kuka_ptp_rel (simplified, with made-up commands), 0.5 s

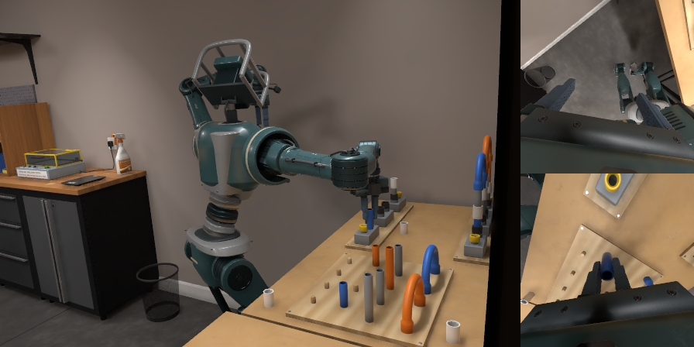R joints 58 89 -59 131 -91 90 -32, 310 -355 143, -1 -1 -100, 96 -28 -1, 20. L joints 0 132 34 114 142 -96 25, 302 269 412, 0 -1 -100, -27 -96 1, 110. Torso joints 394. Base. Camera -625 -1344 585, 48 85 -21, 86 -50 -8

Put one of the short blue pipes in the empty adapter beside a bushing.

R: PTP_REL {A1 8.63, A2 -24.91, A3 -2.65, A4 -11.15, A5 -4.16, A6 11.27, A7 10.94}
R: GRIP(0.0)
L: PTP_REL {A1 0.00, A2 0.15, A3 0.11, A4 -0.26, A5 0.14, A6 -0.18, A7 -0.08}
SET_torso({t1 -1.5})
